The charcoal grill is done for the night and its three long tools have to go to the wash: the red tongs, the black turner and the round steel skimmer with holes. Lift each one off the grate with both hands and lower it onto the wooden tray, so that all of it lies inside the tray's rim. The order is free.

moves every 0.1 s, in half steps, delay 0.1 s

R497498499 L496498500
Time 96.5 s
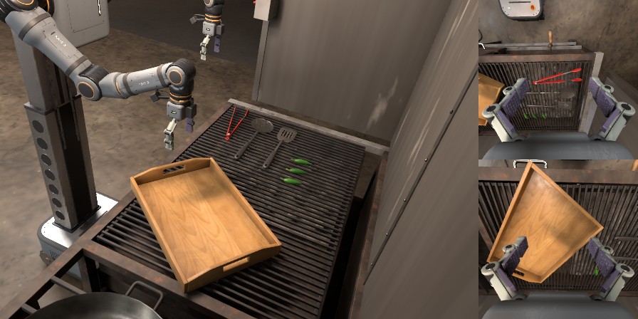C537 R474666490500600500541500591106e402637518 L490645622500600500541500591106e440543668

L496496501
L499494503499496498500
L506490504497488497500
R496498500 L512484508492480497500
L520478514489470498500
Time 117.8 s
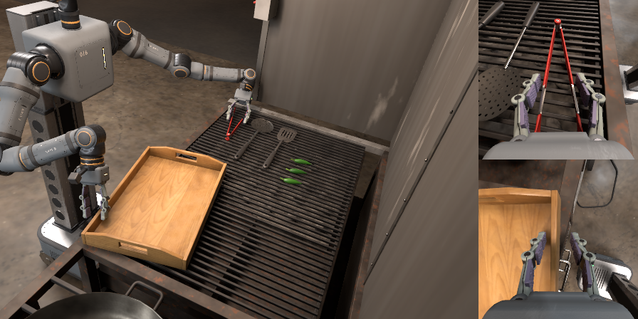C537 R418705445507591459404518522046e339686474 L526713611480558421403500525066e456671647

R512428504498498484500 L498488501501500497460
R528428506499496481497 L496490501500500500460
R557444515503494480500 L496494500500500500460
R584466524505492479495 L498498501500500500490
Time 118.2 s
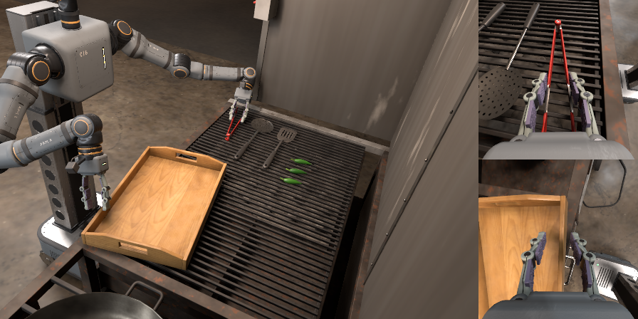C537 R422695445517589458406527520043e340681469 L526712612480559421403501525028e456671648

R610482537509488477500 L498498501500500500490
R625492549510486477500 L497498497500500500493
R632496561515484477500 L490500478500498500492
R631498570517482477497 L481500456500494500490
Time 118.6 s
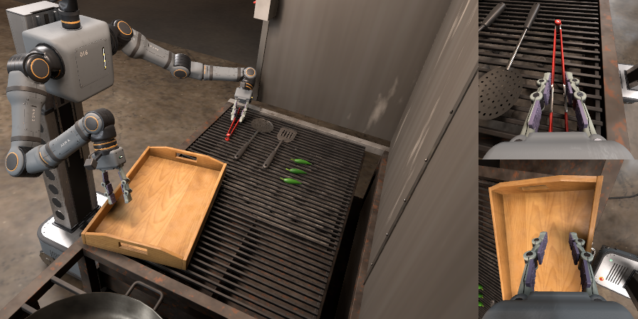C537 R440693452530589466408537516041e361693483 L526712611481559422403501524021e456672648

R630498577520482480500 L470500428500490500490
R626498583521482481500 L461500408500486500492
R622498591525480486500 L455500393498484501492
R618498596525480488500 L454498389498484501493
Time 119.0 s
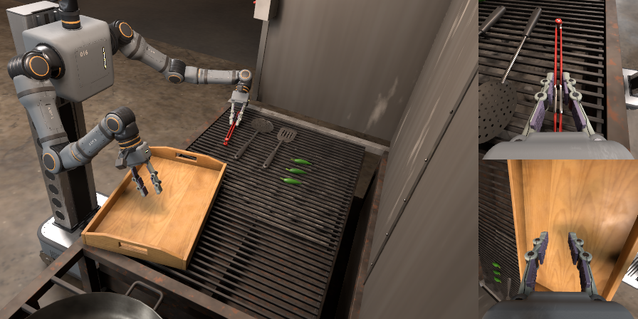C537 R461693464541589479411544512038e380696497 L521712599486560421402501518011e448681650

R614498602527480492500 L455498387496484501495
R609500606528480496497 L456498389498484501495
R602500611530482501497 L458498396498486501495
R597498615531482503500 L463498409498486501500
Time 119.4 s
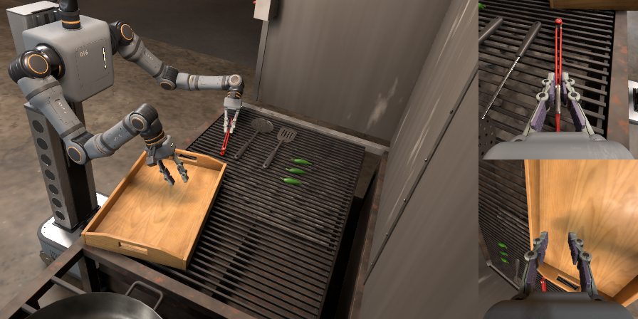C537 R478693480544590497411544509036e394691508 L515712581493560420400501509010e441689647

R591498622533482507500 L470498426497490499500
R585498624531482509500 L476498443497492499500
R579498628531484514500 L484498463
R573498631530484517500
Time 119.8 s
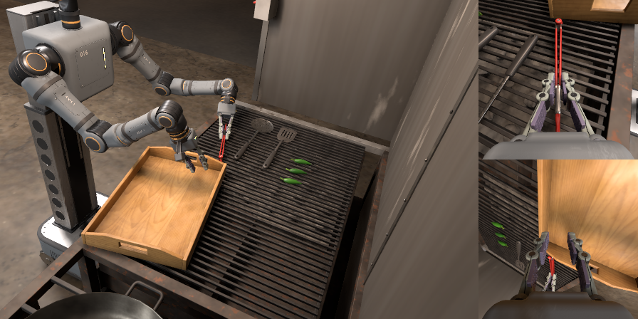C537 R493693499539591517408538508035e406682516 L511712571498559420400501504010e437694643

R566498635529486519500 L495498491498498501500
R561498637529486519500
R553498634527488520500
R543502625522490519500
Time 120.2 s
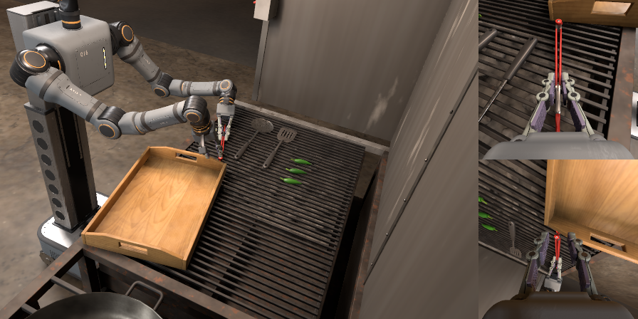C537 R504693520526591533404526505035e415670521 L511712570498559419400501503010e436694643

R531514604519492516500
R522526581513494512500
R511538551509496507500
R504540526
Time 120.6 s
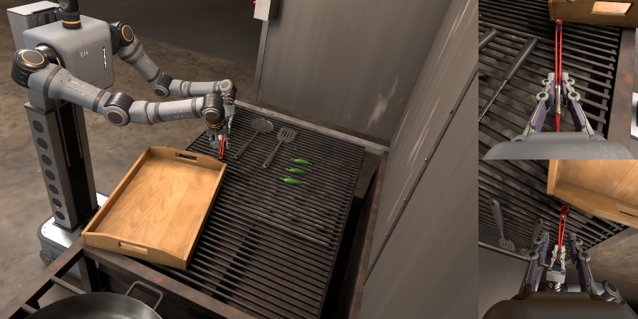C537 R509696535517589541402518503035e419660523 L511712570498559419400501503010e436694643

R497532510
hold
hold
hold
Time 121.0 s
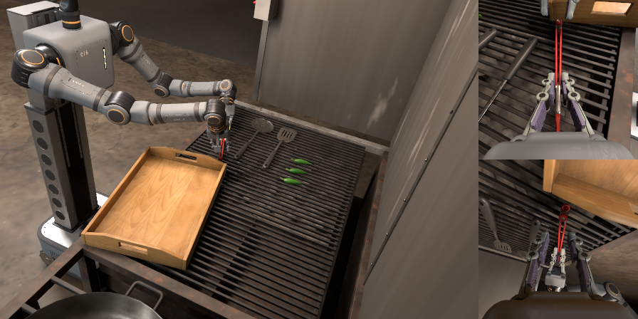C537 R509700536517589542402517503035e419661523 L511712570498559419400501503010e436694643

hold
hold
hold
hold
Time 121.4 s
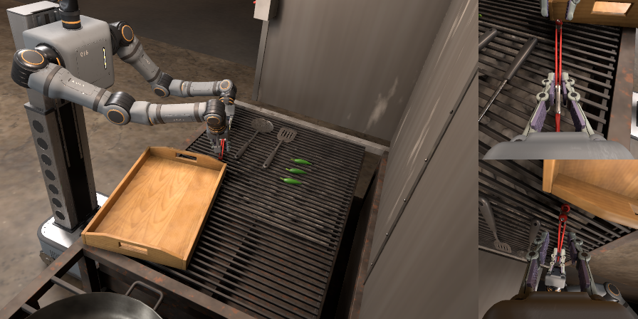C537 R509700536517589542402517503035e419661523 L511712570498559419400501503010e436694643

hold
hold
R494514500503500501500
R494530500503502501500
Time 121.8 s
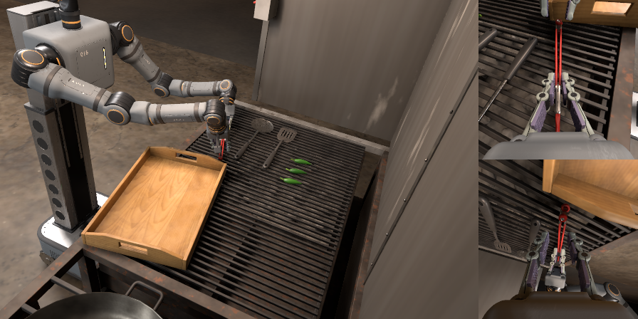C537 R509701536517589542402517503035e419661523 L511712570498559419400501503010e436694643

R492544501505502502500
R492546501
R492542501503502501500
R494534500503502501500
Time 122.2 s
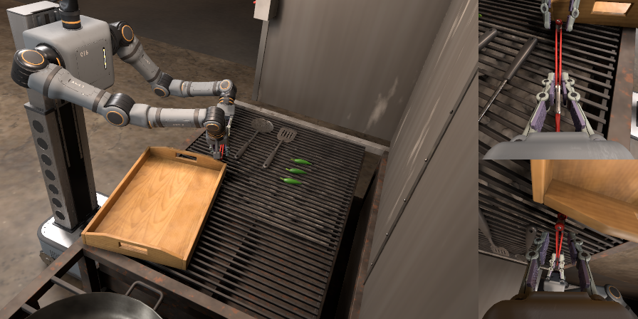C537 R509708536516588544401516504035e419662523 L511712570498559419400501503010e436694643

R494522500
hold
hold
R495498498500502500465
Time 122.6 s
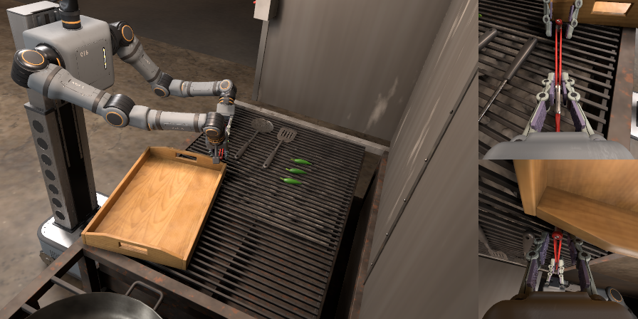C537 R509711537516588545401515505035e418663523 L511712570498559419400501503010e436694643

hold
hold
hold
hold
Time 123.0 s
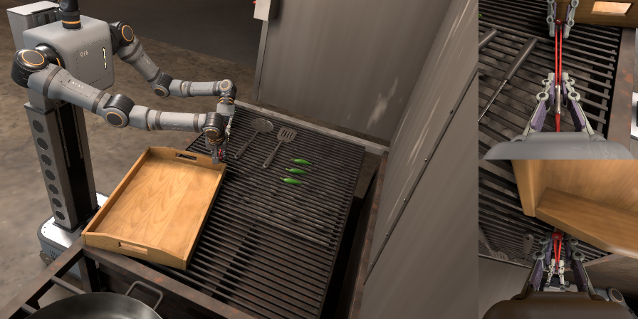C537 R509711536516588545401515506017e418663523 L511712570498559419400501503010e436694643

hold
hold
hold
R496472501501500497500 L498472501
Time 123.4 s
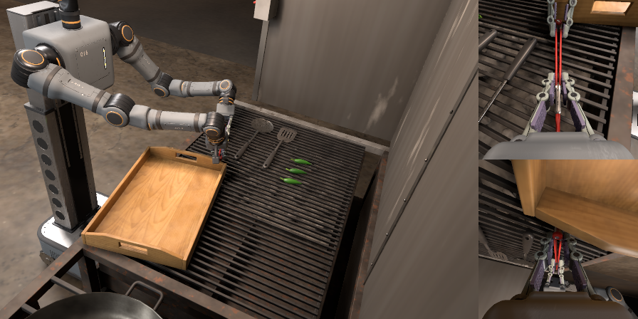C537 R508711536515588545401514505016e419662522 L511712570498559419400502504010e436694643

R497446503 L498446501
R496420501 L498420501
R493410494 L495410493499500503500
R484418474501502497500 L490416474499502503500
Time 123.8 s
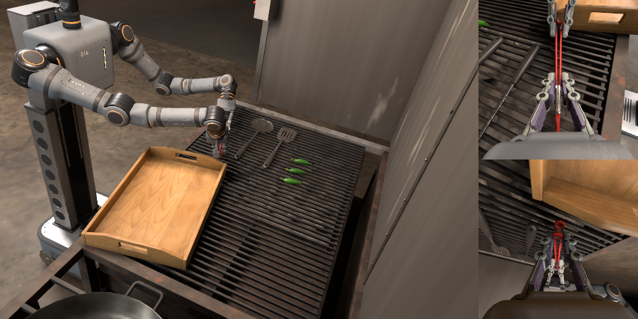C537 R508701536515588545401514506016e419661523 L511703570498559419400502504010e439692644

R475432452501506497500 L485430450501506502500
R464452422501510497500 L477448421501508504500
R453468400501512497500 L470464398501510504500
R449480387501514497500 L465476385500512504500
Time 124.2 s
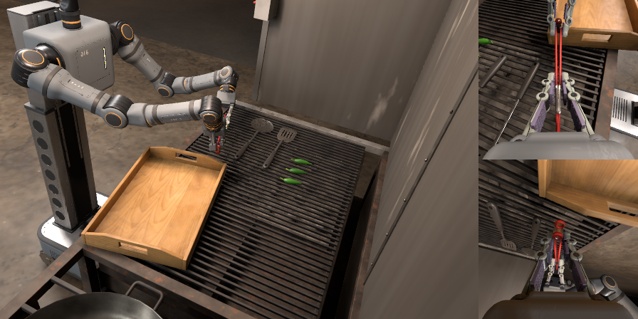C537 R504692527518588545402515510016e417664519 L508694561494560420400502508011e442692634

R444488380501516497500 L462482377499514503500
R444492380501516497500 L462486377499514503500
R444494380499516498500 L461490376499514503500
R444496380499514498500 L461492376499514503500
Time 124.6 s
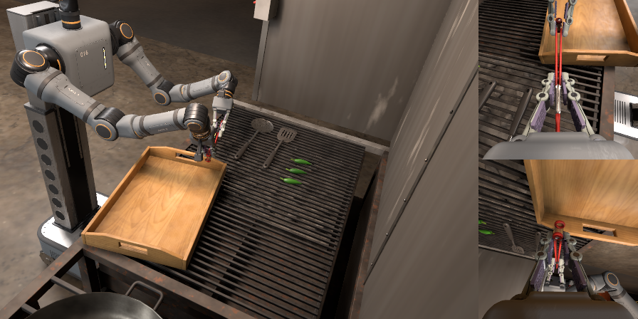C537 R496691508522587544403515518015e412671509 L503692541488560421401502517011e441692616

R444496380497516499500 L461492376499514503500
R444498380497516499500 L461492376499514503500
R442498381497516499500 L461494376499512503500
R442498381496514500500 L459494374497512503500
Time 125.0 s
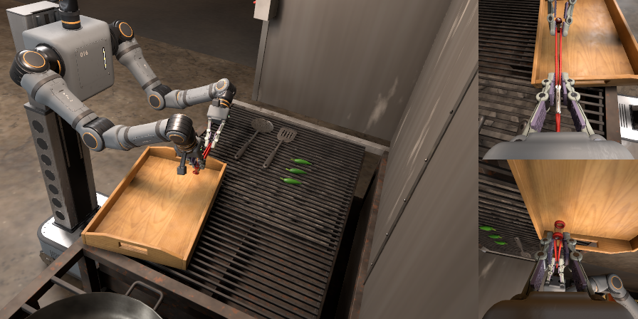C537 R487690489525587543405514527015e406673497 L497692522481561423403502525011e440687599

R442498381495514498500 L459496374497512503500
R445500382495514498500 L461498376497512503500
R446506386495514498500 L462502377497512503500
R449514393495514498500 L464510388497512503500
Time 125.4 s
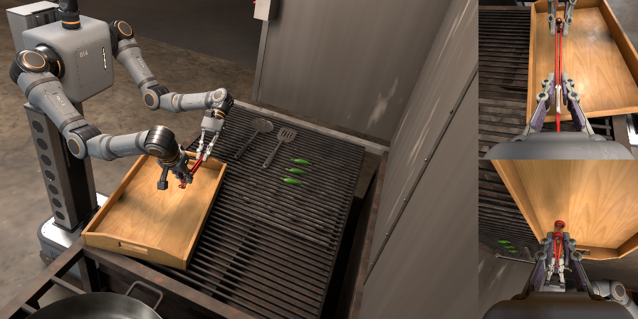C537 R479691470528587540407514534015e399673486 L491692502474560424406501533011e439680586

R454524406494512500500 L467520401497510503500
R464540428494510500500 L473538424
R475556452 L483554449499504503500
R486568475495504498500 L490564474
